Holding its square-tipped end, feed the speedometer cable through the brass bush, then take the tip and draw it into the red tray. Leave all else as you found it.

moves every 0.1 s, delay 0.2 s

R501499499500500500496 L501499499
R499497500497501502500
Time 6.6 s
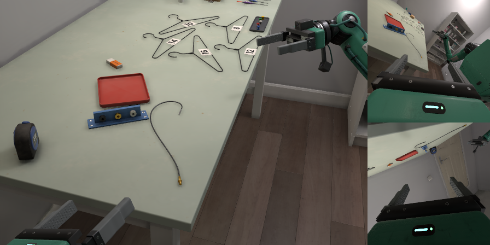C534 R556602489405511471526478406110e663646449 L472606354546509588581456462110e504639244

R495493501493502505496
R489487504487504510500
R484481507479506515495
R481477509474507518500
R480476510472508520496
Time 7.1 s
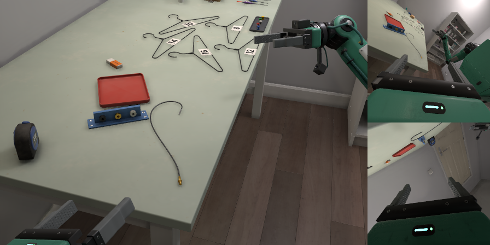C534 R550596491403488478525459412097e657651447 L472606354546509588581456462110e504639244

R482477511470508519500
R483480513468506518495
R484482515468505517500
R484485516467504517494
R484489516466503515500
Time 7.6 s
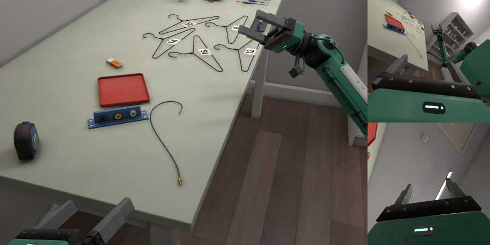C534 R540586499412453507535426443082e642662439 L472606354546509588581456462110e504639244

R483492516465502513494
R481495515465501512500
R480500515464500510493 L501499500
R478505513464499508500
R475510511464499505491
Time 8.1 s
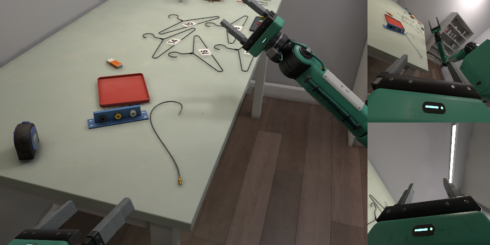C534 R530583507424451542553415496069e648653452 L472606354546509588581456462110e504639244

R472516509463499501500
R470520505464499497491
R469523500465499492500
R469527495466500488490
R471531490466502485500
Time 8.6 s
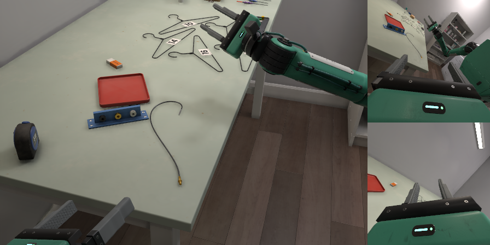C534 R513594510422490562550430550042e645631479 L472606354546509588581456462110e504639244

R474533486467504483490
R479532481467506482500
R484531478467508483493
R489529476468510485500
R492527474468512485500
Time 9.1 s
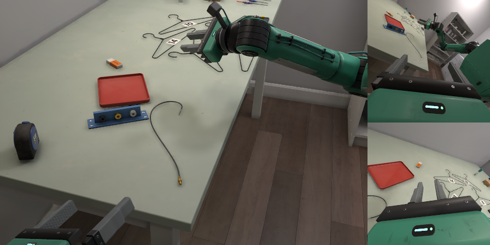C534 R502609502433544560541454579024e620626490 L472606354546509588581456462110e504639244

R495525474469514484500
R498523474470515483500e445506489
R501522474471517483500e456494496
R502521474472517482497e469478508
R502519476474517482500e481464518
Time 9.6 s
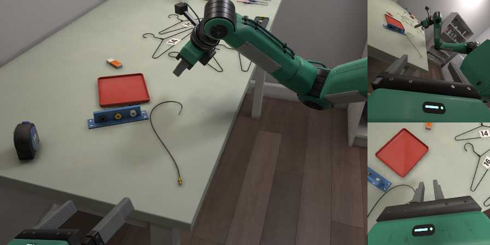C534 R499624487470590532556490582022e591630486 L472606354546509588581456462110e504639244

R502517478475518483500e486461519
R503514482480516486500e490472512
R502510487485511490500e492484506
R501505493492506495500e495493502
Re499497501
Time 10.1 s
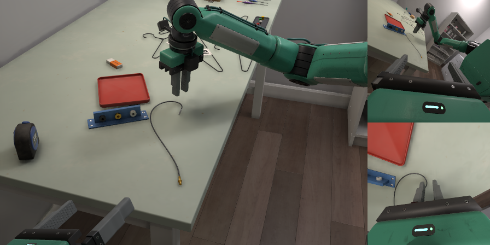C534 R500632478499600503574499567021e584614493 L472606354546509588581456462110e504639244

R500499499499500500500
hold
hold
hold
hold
hold
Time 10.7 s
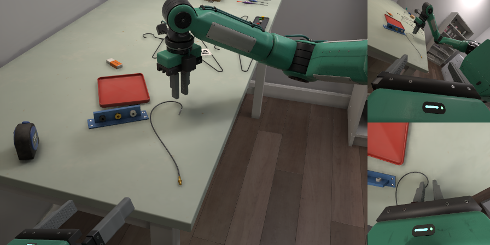C534 R499632477500600500575500566021e584614493 L472606354546509588581456462110e504639244

R502499499
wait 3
R501500499
R501502499500500500497e501497502
R500504499e502495503
R500504499e503495503
R501504498e503495503
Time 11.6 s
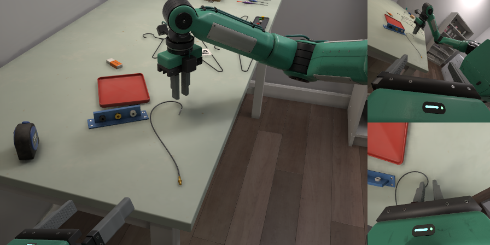C534 R500633477500600500575500566018e585612494 L472606354546509588581456462110e504639244

R501504499e503495503
R501505499e502495503
R501504499e502495503
R501504499e502494503
R500504500500501501500e502495502
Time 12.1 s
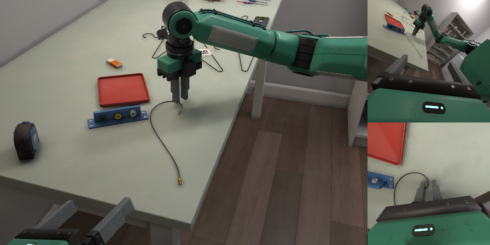C534 R500636477500600500575500566018e586610496 L472606354546509588581456462110e504639244

R501504500e502495502
R501505499e501495502
R501504499e501493503
R501499500e498501499
hold
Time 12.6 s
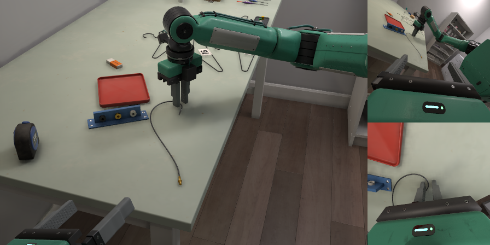C534 R500638477499600500576500565018e588606497 L472605354546509588581456462110e504639244

hold
hold
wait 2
R500499499500500500482
hold
hold
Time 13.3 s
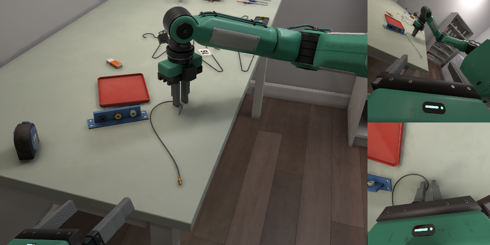C534 R500638477500600500576500565007e588607497 L472606354546509588581456462110e504639244

R501499500
hold
R501497500
R501493500e498493502
R501489499e498485505
R501486499e499482506
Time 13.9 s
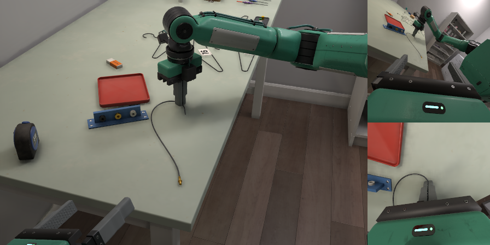C534 R500637477500600500576500565001e588606497 L472606354546509588581456462110e504639244

R501489499e498488503
R501494500e498495501
hold
hold
R500499498500496500500
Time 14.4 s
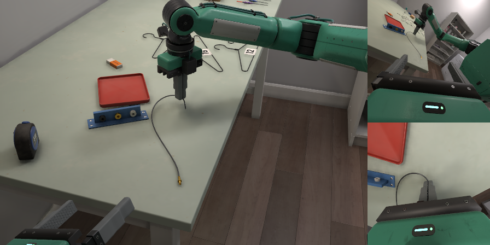C534 R500633477500600500576500565001e588601499 L472606354546509588581456462110e504639244

R499499497500492500500
R498499496500486500500
R496499495500481500500
R495499493500476500500
R495498492499472500500
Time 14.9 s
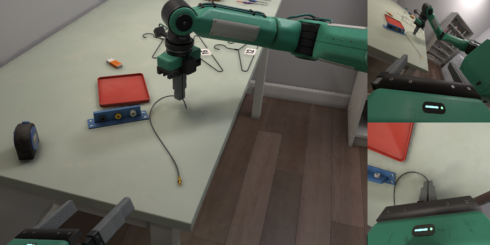C534 R499633476500600500565500576001e586600499 L472606354546509588581456462110e504639244

R495498492499470500500
R494498492500470500500
R494499490500470499500e489491499
R494499489500470499500e490485501
R494498488500470500500
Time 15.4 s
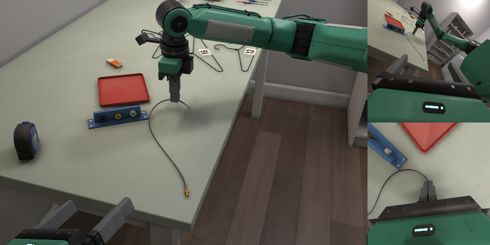C534 R495633471501600499512501599001e582599498 L472606354546509588581456462110e504639244

R495498486500471500500
R494498485500471500500
R493498484500470500500
R493498484500470500500
R494498484500470499500
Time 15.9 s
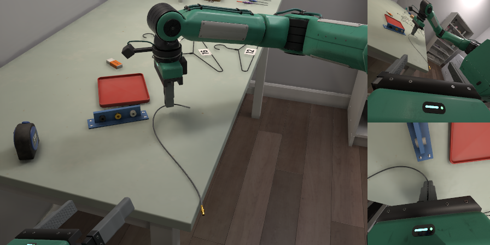C534 R491633464501600500457501590001e576596497 L472606354546509588581456462110e504639244

R493498484500470499500
R492498484500470500500
R491498484500470500500
R491498484500471500500e483495493
R490498484500471500500
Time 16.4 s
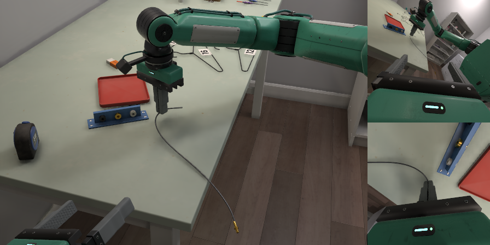C534 R488632456502600501419501559001e569596494 L472606354546509588581456462110e504639244

R490498485500470500500
R490498485500470499500
R490498486500470500500
R490498487501470500500
R490499488501470500500
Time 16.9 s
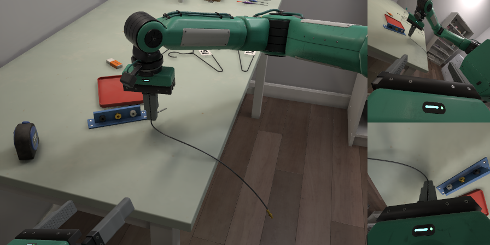C534 R482631448503600502400502508001e561594490 L472606354546509588581456462110e504639244

R489499489500470500500
R489500490500470500500
R488501492500470500500
R487502493500471501500
R487502495500474501500
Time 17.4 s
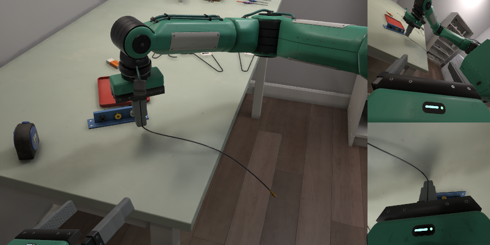C534 R476632442501600503412503453001e554592486 L472606354546509588581456462110e504639244

R489502497501478500500e490495494
R492502498501484500500
R495501499500490501500
R499499499500495501500
R501499500500498500500
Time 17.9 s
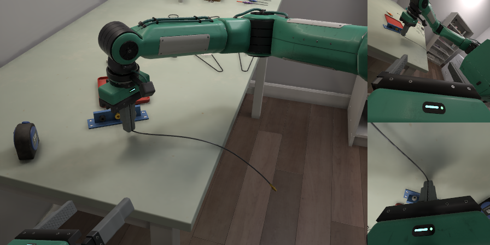C534 R469633440499600504438503421001e550591483 L472606354546509588581456462110e504639244

hold
hold
hold
hold
hold
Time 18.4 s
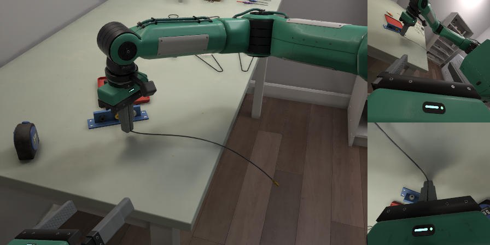C534 R469633440499600504440503420001e550591483 L472606354546509588581456462110e504639244

hold
R500500501
R499501502
R498502503
R498502504
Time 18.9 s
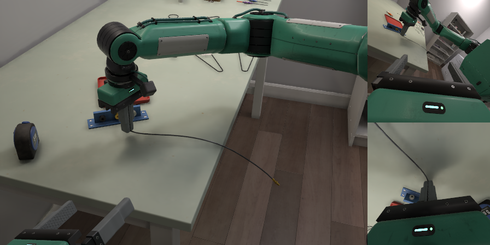C534 R469634440499600504440503420001e550591483 L472606354546509588581456462110e504639244

R498502504
R498501504
R499500504
R499499505
R500498506
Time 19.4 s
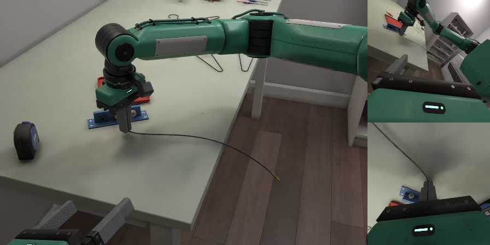C534 R467635442499600504440503420001e550591483 L472606354546509588581456462110e504639244

R500499506
R500499505500499500500
R500499505
R500499506501499500500
R500499506
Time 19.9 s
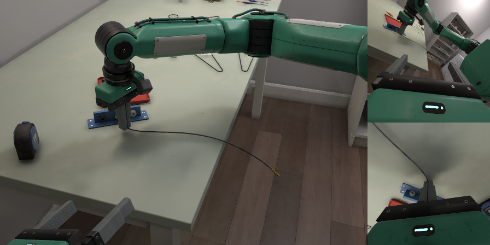C534 R467635445499600504440503420001e551591484 L472606354546509588581456462110e504639244

R500499506500498500500
R500499506
R500499505500499501500
R500499505
R500500505500499500500
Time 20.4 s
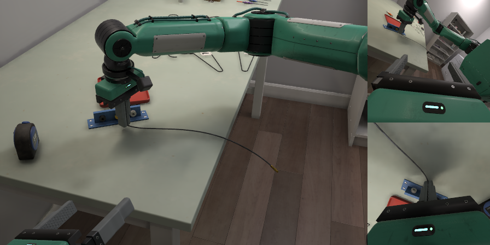C534 R466635448499600504442503419001e551590484 L472606354546509588581456462110e504639244

R500500505
R499499505
R499499505501502500500
R498499505501504500500
R498499505500505500500
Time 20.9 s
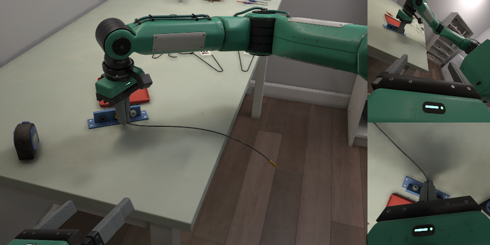C534 R465635451499600504442503418001e552590485 L472606354546509588581456462110e504639244

R499499503500504500500
R500499501
hold
hold
hold
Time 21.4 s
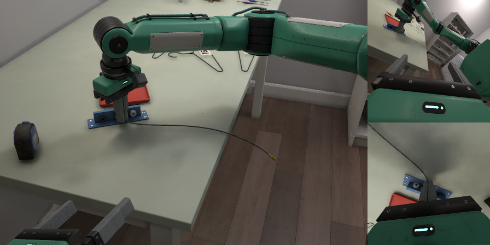C534 R464635452500600505437504422001e551590484 L472606354546509588581456462110e504639244

hold
R501499500500500501512
hold
hold
hold
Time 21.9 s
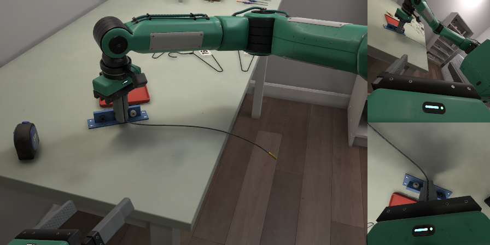C534 R464635452499600505437503422013e551590484 L472606354546509588581456462110e504639244

hold
R502495499500502501500
R502490499500504502503
R501485500501507505500
R500483502502511508504
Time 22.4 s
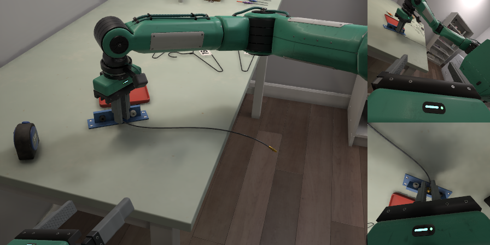C534 R464634452498600505436503423013e552590485 L472606354546509588581456462110e504639244

R499485509503515511500
R497491516504517513503
R495495520504518514500
R495497521504519514500
R495498520504518514500
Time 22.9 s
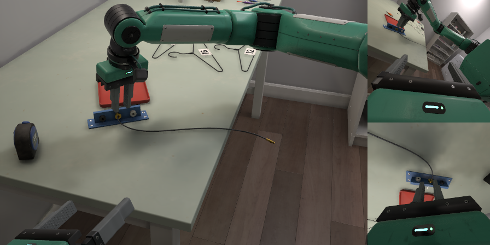C534 R463627458480597514418491444022e558589489 L472606354546509588581456462110e504639244

R496501517503517513500e509501505
R497506511503514511500e505504502
R497511504503511508500
R498514499502507506500
R498513497501505504500
